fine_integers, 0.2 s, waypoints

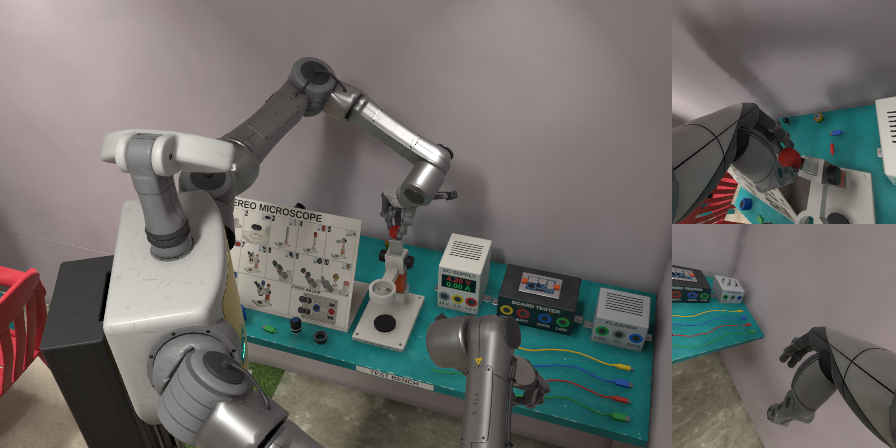R 584 -121 309, 0 0 -100, 100 0 0, 69, tips 12 8 134, 26 94 136, 7 94 135, -11 44 71. L 510 471 258, -16 -1 -99, 18 -98 -2, 27, tips 15 -27 134, 28 -68 136, 7 -70 135, -11 -46 60. Base. Camera 234 -858 1362, 7 78 -62, 99 -14 -7
58436,-12086,30908,22144,22242,36,6931,1166,829,13394,2575,9357,13555,673,9404,13547,-1102,4358,7129,51008,47124,25828,-31145,-2790,2476,2663,1462,-2655,13403,2752,-6838,13604,687,-7037,13532,-1064,-4614,6020,0,0,0

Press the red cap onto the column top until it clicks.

58425,-12058,30914,22140,22237,48,6937,1154,859,13393,2572,9348,13557,674,9392,13547,-1101,4358,7139,50985,47096,25698,-31052,-2796,2242,1163,1846,-6662,11815,2263,-4601,12770,599,-5118,12707,-1064,-4636,6023,-17,-1,1
